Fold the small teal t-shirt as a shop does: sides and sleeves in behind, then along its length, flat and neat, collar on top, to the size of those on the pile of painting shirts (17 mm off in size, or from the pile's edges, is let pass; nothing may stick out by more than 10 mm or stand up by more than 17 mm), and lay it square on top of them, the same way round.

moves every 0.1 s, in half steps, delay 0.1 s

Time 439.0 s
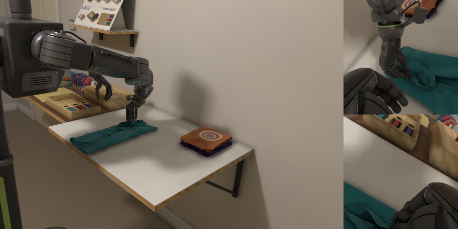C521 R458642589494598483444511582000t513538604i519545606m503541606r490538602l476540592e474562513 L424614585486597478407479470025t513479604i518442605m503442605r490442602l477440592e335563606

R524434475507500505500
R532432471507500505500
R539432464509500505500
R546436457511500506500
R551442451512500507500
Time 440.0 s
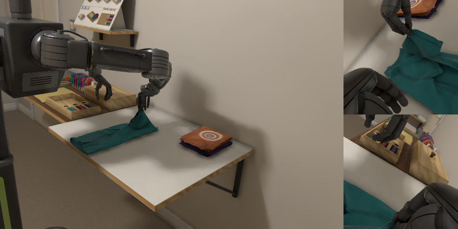C521 R475621575487599496444496583000t513538605i519545606m503541606r490538602l476540592e492550491 L424614585486597478407479470025t513479604i518442605m503442605r490442602l477440592e335563606

R551492451507498505500
R547496454507500505500
R541498460
R534500468504500501500
R515500484
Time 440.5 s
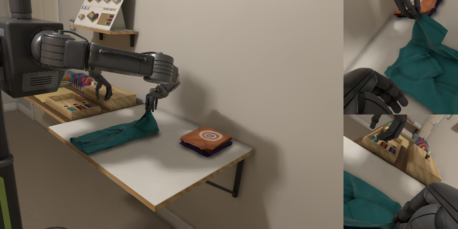C521 R484619566484599500444491583000t513538605i519545606m503541606r490538602l476540592e495551481 L424614585486597478407479470025t513479604i518442605m503442605r490442602l477440592e335563606

R500500500
R484500513498500499500
R477502521496500499500
R473502526494500498500
R470504529
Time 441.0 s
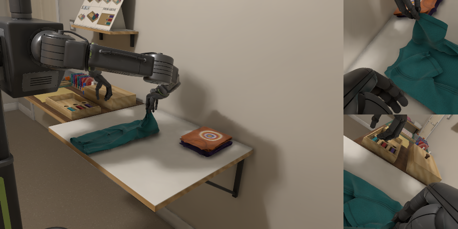C521 R484620567484599500444491582000t513538605i519545606m503541606r490538602l476540592e495551481 L424614585485597478407479470025t513479604i518442605m503442605r490442602l477440592e335563606

R464504533495500496500
R461508536495500496500
R460510538493500495500
R459514540493500495500
R458516542493500495500
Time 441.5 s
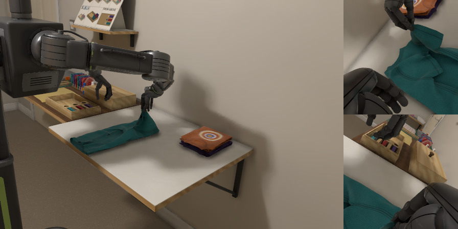C521 R477622574486599496444496583000t513538605i519545606m503541606r490538602l476540592e493551489 L424614585485597478407479470025t513479604i518442605m503442605r490442602l477440592e335563606

R457522541493500495500
R457526539493500495500
R458530538493500495500
R461534536491500495500
R464540533491500495500
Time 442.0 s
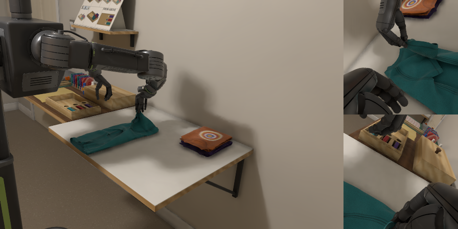C521 R469627582489599490444502583000t513538605i519545606m503541606r490538602l476540592e487552499 L424614585485597478407479470025t513479604i518442605m503442605r490442602l477440592e335563606

R467542530493500495500
R471544525495500496500
R475546521495500496500
R478548518495500496500
R481546516495500496500
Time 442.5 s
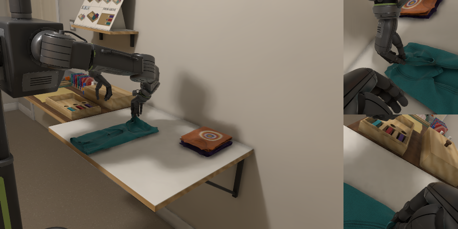C521 R464635588492599485444508582000t513538604i519545606m503541606r490538602l476540592e479557509 L424614585486597478407479470025t513479604i518442605m503442605r490442602l477440592e335563606

R484544513
R485540511497500497500
R488538508497500497500
R489532507
R492526505
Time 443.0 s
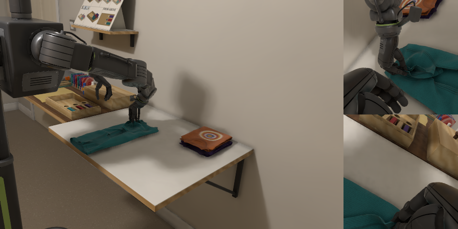C521 R461644591493598482444511582000t513538604i519545606m503541606r490538602l476540592e471564515 L424614585486597478407479470025t513479604i518442605m503442605r490442602l477440592e335563606

R493518502499500497500
hold
hold
hold
hold
hold
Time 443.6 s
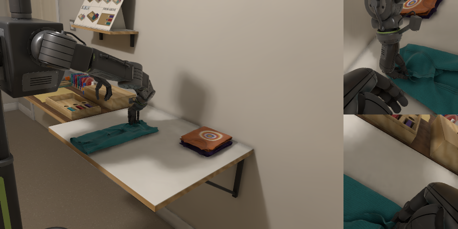C521 R460647591494598481444512582000t513539604i519545606m503541606r490538602l476540592e467567517 L424614585486597478407479470025t513479604i518442605m503442605r490442602l477440592e335563606

Ri496474486r500501500
Rt504528484i497482492m501494496r499505501l499504500
Rt501503496i499499498m500507499r499515502l499510501
Rt499485500i499511500m500513500r499518501l500518500
Rt499481500i498515499m499513499r501511499l500514500
Rt499480500i498512498m500513499r501507499l501507499
Rt500492500i499504499m500506500l501504499
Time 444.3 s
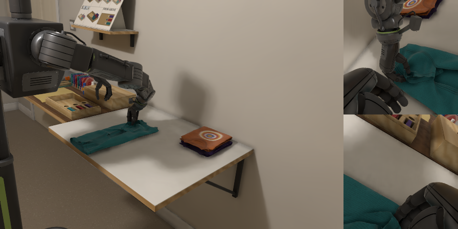C521 R460647591495598481444512582018t513525604i518557606m503554605r489555602l476557592e467567517 L424614585486597478407479470025t513479604i518442605m503442605r490442602l477440592e335563606

Ri500499500
Rt500502501m500499501
hold
hold
hold
hold
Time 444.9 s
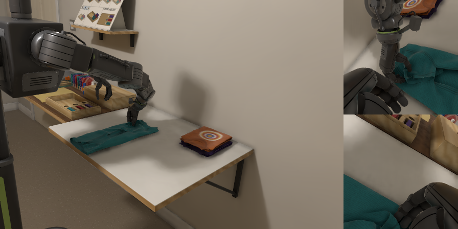C521 R460647591495598481444512582024t513521605i518558605m503557605r489558602l477560591e467567517 L424614585486597478407479470025t513479604i518442605m503442605r490442602l477440592e335563606

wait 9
R500496496
R502490494504500501500
R504482491507502505500
R505472487509502505500
R506466483511502506500
R507460481512502507500
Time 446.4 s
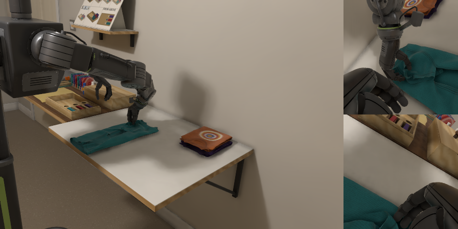C521 R461645591493599484445509583024t513521605i518558605m503557605r489558602l477560591e470566515 L424614585486597478407479470025t513479604i518442605m503442605r490442602l477440592e335563606

R508458479514504508500
R511456476516504508500
R513458471518506509500
R515458465520508510500
R517460460519512512500
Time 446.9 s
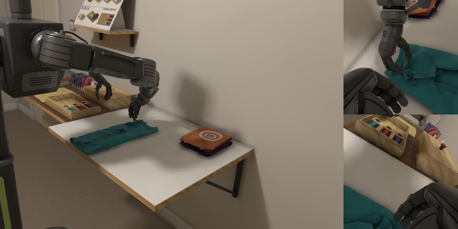C521 R463637587488599495447498585024t513521605i518558605m503557605r489558602l477560591e481561506 L424614585486597478407479470025t513479604i518442605m503442605r490442602l477440592e335563606

R518462453521514512500
R519464449522518510500
R519466443522522508500 L496502494
R519470439522524508500 L493504491
R516474434522526508500 L490506488500502500500
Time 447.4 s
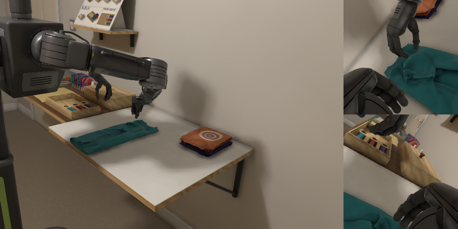C521 R466630579482598511457482589024t513521605i518558605m503557605r489558602l477560591e491558490 L424614585486597478407479470025t513479604i518442605m503442605r490442602l477440592e335563606

R514480428521528508500 L489508485
R511484425519532505500 L487510482501504498500
R505488425518534504500 L484512479
R498490425514534503500 L482514478501504498500
R492494424511534504500e511442470 L481516476
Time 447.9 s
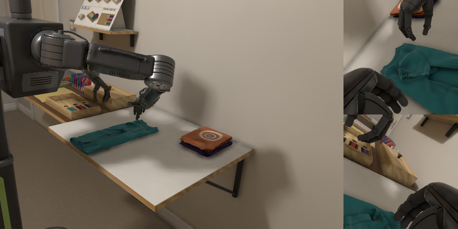C521 R469627566483594528477468592024t513521605i518558605m503557605r489558602l477560591e497552474 L422616582486597479406480471025t513479604i518442605m503442605r490442602l477440592e333564606

R486498424506534502500e507454475 L479516475500504500500
R481502425502534501500e505474470 L479518475500504500500
R476506427496534500500e504484474 L478518473500504500500
R473508430492532499500e502492477 L476518472501504498500
R470510433487528500500e501498479 L476518472501504498500
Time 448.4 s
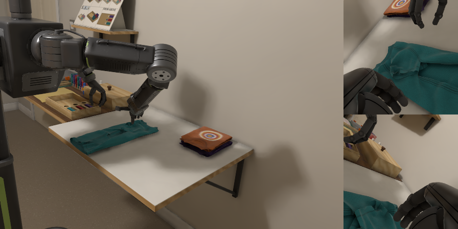C521 R466626552489593535499465594024t513521605i518558605m503557605r489558602l477560591e498544467 L418620577485597479406480474025t513479604i518442605m503442605r490442602l477440592e331566605

R466510436484522503500e500506478 L476518472501506498500
R464510437480518503500e501502481 L476520472
R464510442479514505500e500504483 L477520470500506500500
R463508445477508504500e500500489 L477518470
R463508450474504505500e502496490 L477518470500504500500
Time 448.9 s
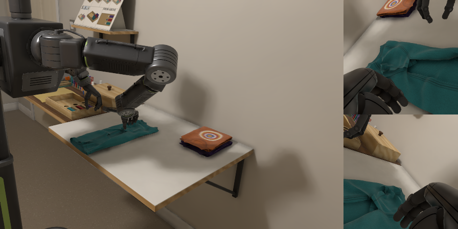C521 R460629540492596525513476596024t513521605i518558605m503557605r489558602l477560591e499544463 L414624572486597480405481477025t513479604i518442605m503442605r490442602l477440592e328567603

R464506454472500507500e501492496 L476516472501504498500
R465504457472498507500e502488501 L476516472501506498500
R465504461472494507500e502486505 L478516473
R468502465472492507500e501486509 L478516473
R470502467474492507500e500488513 L481516476500504500500
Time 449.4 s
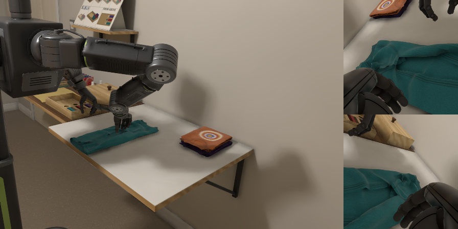C521 R453630531488599508513494599024t513521605i518558605m503557605r489558602l477560591e499543462 L409627567486597481404482480025t513479604i518442605m503442605r490442602l477440592e325569602

R471502468474492505500e500486517 L481514478
R473502470476492506500e500488517 L482512480501504498500
R476502474477492504500e500486522 L484510481
R477502476479492505500e500486522 L487510484501504498500
R482500480482492504500e498488523 L489508485
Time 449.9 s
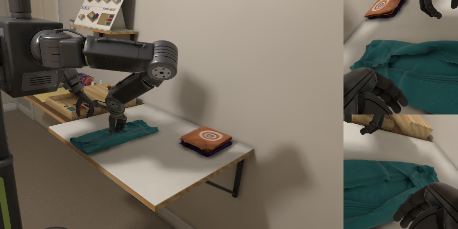C521 R448631524484598491508511599024t513521605i518558605m503557605r489558602l477560591e499541464 L406630563486597481403483482025t513479604i518442605m503442605r490442602l477440592e323570601

R486500486
hold
hold
hold
hold
hold
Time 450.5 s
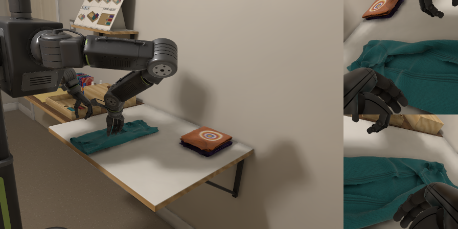C521 R446631522483597484505517598024t513521605i518558605m503557605r489558602l477560591e499540467 L405631562486597482403483483025t513479604i518442605m503442605r490442602l477440592e322570600

hold
R498500499 L499500497
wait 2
R500502504499498497500 L502502494502498501500
R503504508498494495500e500502511 L504504491504498501500
R506506513497492492500 L505508487507496503500
R508506514497488490500e497504520 L504512484509494504500
R507506515497486490500e497500525 L504512482509494504500
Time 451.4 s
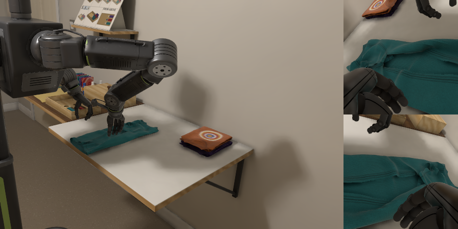C521 R447632524486597482502519598024t513521605i518558605m503557605r489558602l477560591e498540468 L406632561485598484403482481025t513479604i518442605m503442605r490442602l477440592e324572600

R509508516495486490500e497502525 L508514479509494505500
R509510516496484488500e495502530 L508516479511494506500
R510512519496484488500e496498533 L510516478511492504500
R512512519496482488500e494500532 L510518478511492504500
R512514519495480490500e494498534 L513520477509492504500
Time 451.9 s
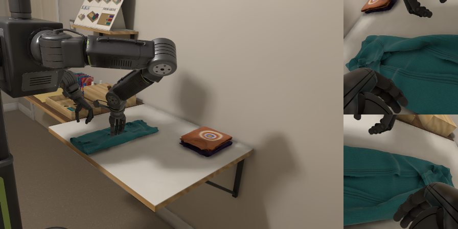C521 R449634527495598478494521598024t513521605i518558605m503557605r489558602l477560591e498540473 L407635557483598489405481476025t513479604i518442605m503442605r490442602l477440592e329578598

R513514518493478489500e494496534 L515520478509492505500
R513516518493478491500e491500535 L515522476507492505500
R513518518494478493500e492500533 L517524477505492504500
R513520516494476493500e493498529 L517524477503494503500
R512522513495476496500e490502533 L519526479501494503500
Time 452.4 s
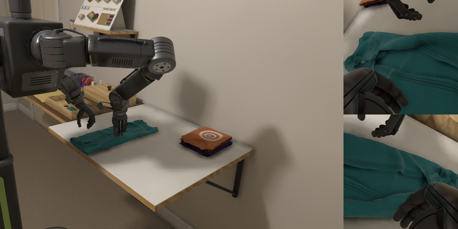C521 R452637531505596474481526595024t513521605i518558605m503557605r489558602l477560591e496540480 L410639553480598493407479470025t513479604i518442605m503442605r490442602l477440592e336584595

R511522515495476496500e491502531 L518526481
R511524515494478498500e491504531 L516528485499496502500
R510524514496478499500e492504527 L514528486
R505526515496482499500e489514528 L510528491
R501526513498484499500e490514526 L507526492500498500500
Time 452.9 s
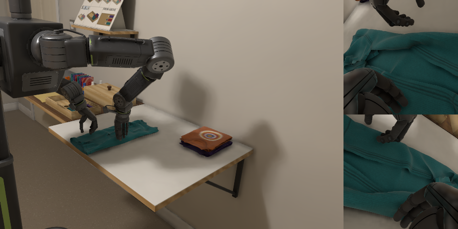C521 R455642534511595472467530590024t513521605i518558605m503557605r489558602l477560591e495540486 L414645550479597492408477467025t513479604i518442605m503442605r490442602l477440592e341589592

R499524515498486499500e493518519 L502524494
R497524514500488500500e491526518 L499522497
R495522513500490500500e493526512
R491520514500492500500e494526511
R488514515e495524507
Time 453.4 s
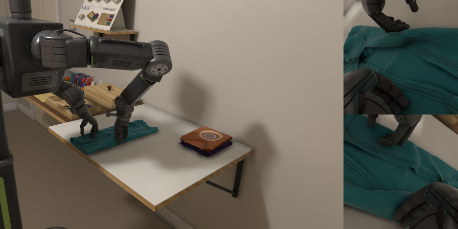C521 R455647537513595472460531586024t513521605i518558605m503557605r489558602l477560591e493544489 L414649550479597492409477466025t513479604i518442605m503442605r490442602l477440592e342591591

R485508516e496522505 L501502498
R483504517e496520505
R483502517e497520503 Li500501501
R483502517e493524506 L498500499
R482500519e493524506
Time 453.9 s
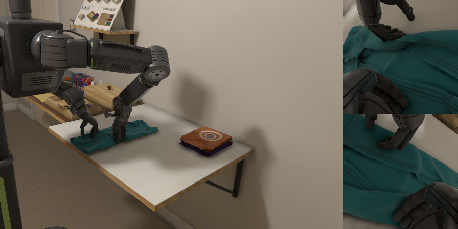C521 R452648540514595472458531585024t513521605i518558605m503557605r489558602l477560591e492548491 L415649549479597492409477466024t513479604i518443605m503443605r490442602l477440592e342591591

R482500519e494524504
R480500518e493522506 Li500499500
R480498518
R481500516
R483500517
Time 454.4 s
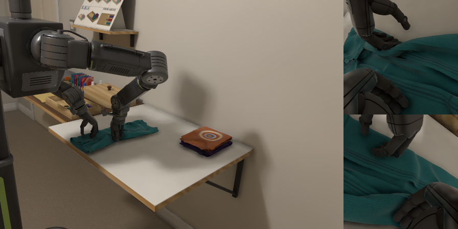C521 R449648544514595472458531585024t513521605i518557605m503557605r489558602l477560591e491553492 L415649550479597492409477466024t513479604i518443606m503443605r490442602l477440592e342591591

R483500517
R482498519
R480498518
R480498518 Li499499499
R480500518
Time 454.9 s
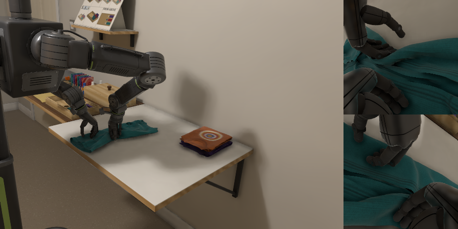C521 R445648547514595472458531585024t513521605i518557605m503557605r489558602l477560591e489554495 L415649550479597492409477466024t513479604i518443606m503443605r490442602l477440592e342591591

R482500519
R483498517
R486486514502502501500 Li500499501m500499501
R490474509502506501500
R496464505502510501500 Li501499501
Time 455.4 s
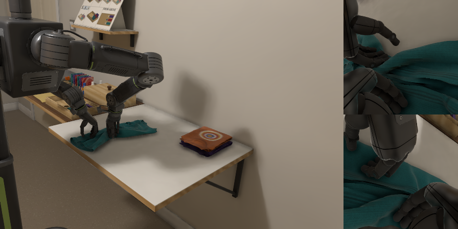C521 R442648551513595472459531586024t513521605i518557605m503557605r489558602l477560591e487555499 L414649550479597492409477466024t513479604i517442605m503442605r490442602l477440592e342591591

R502458501502514501500
R508456495504518501500 Lm500499500
R512454490506522502500e519476471
R519458484506524502500
R520462480507526503500
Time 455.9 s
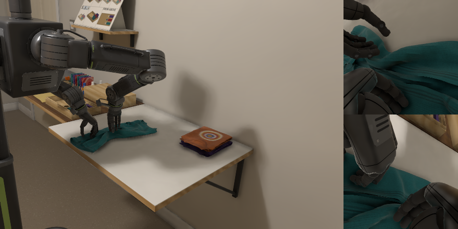C521 R443640551510596473468529590024t513521605i518557605m503557605r489558602l477560591e490552495 L414649550479597492409477466024t513479604i518442605m503442605r490442602l477440592e342591591

R523468479507524503500
R520474480506520500500
R514484486504514501500
R508492490502508501500
hold
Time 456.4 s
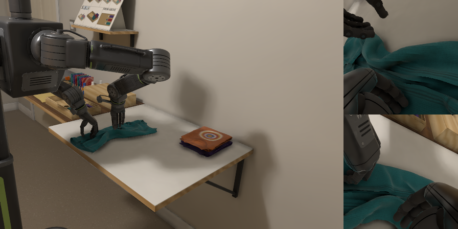C521 R447634548505597476480524595024t513521605i518557605m503557605r489558602l477560591e493549487 L415649550479597492409477466024t513479604i518442605m503442605r490442602l477440592e342591591

R501498498 Li500499500m500499500
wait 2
R496502500500496500500 Li500499500
R493506502498492499500 Li500499500
R492510503498488499500 Li500499500
R492512503496486499500 Li500500501
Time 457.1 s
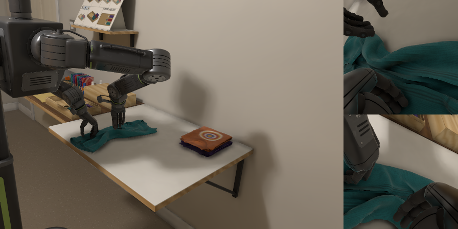C521 R447635548505597476480524595024t513521605i518557605m503557605r489558602l477560591e494550487 L415649550479597492409477466024t513479604i518442605m503442605r490442602l477440592e342591591

R490514505496484499500 Li500500501
R487516506496482499500
R487520506496482499500 Li500500499
R487522506496480499500
R487524506496480499500
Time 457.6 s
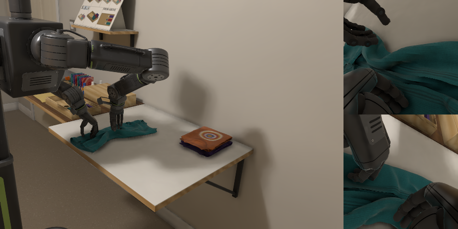C521 R445638549508596474470527591024t513521605i518557605m503557605r489558602l477560591e492550491 L415649550479597492409477466024t513479604i518443606m503442605r490442602l477440592e342591591

R487526506496480499500 Li500499500
R489528507497482497500
R490530505496482499500
R492530503496486499500e483510528
R494530500498490499500e485512522
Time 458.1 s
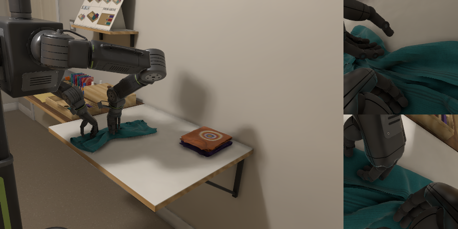C521 R443643550513595473459530586024t513521605i518557605m503557605r489558602l477560591e489551496 L414649550479597492409477466024t513479604i518442605m503442605r490442602l477440592e342591591

R494528498 Li500500501m500500501
R497526497
R500518494
R504510491 Li500499500
R507504488
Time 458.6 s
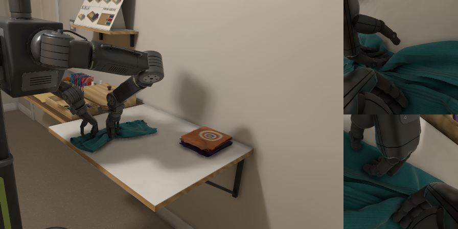C521 R443648550514595473455531584024t513521605i518557605m503557605r489558602l477560591e487554499 L415649550479597492409477466024t513479604i518443606m503443606r490442602l477440592e342591591

R510500485 Lm500499500
R512500481m500501500
R514500480e511506476
R515500478e513508471
R517500478e512514468
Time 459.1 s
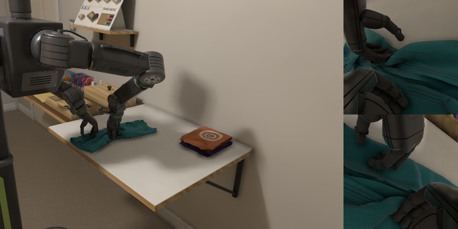C521 R445649548514595473455531584024t513521605i518557605m503558605r489558602l477560591e489554496 L414649550479597492409477466024t513479604i518442605m503442606r490442602l477440592e342591591

R517500477
R517500477
R517500477 Lm500500499
R515500476
R515500476i500501500
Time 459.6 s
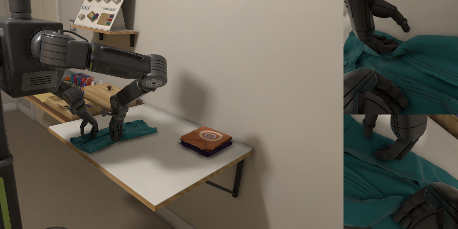C521 R448649543514595473455531584024t513521605i518557605m503558605r489558602l477560591e491555490 L415649550479597492409477466024t513479604i518442605m503442605r490442602l477440592e342591591

R515500478
R514500480 Lm500500501
R513500482
R513500483
R510500485
